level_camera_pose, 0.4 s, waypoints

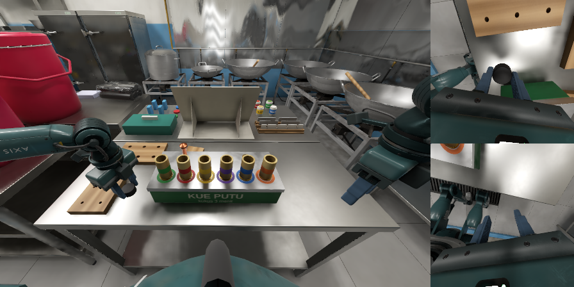R 304 270 176, 0 100 -1, 90 0 43, 50. L -276 392 270, 0 100 1, 34 -1 94, 39. Base. Head 1 38. Camera 465, 0 62 79, 100 0 0
R576567294500600499590500543050 L431598318500600501534499594039 B500500500 E500500

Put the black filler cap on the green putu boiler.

L438576319499600501506499600001
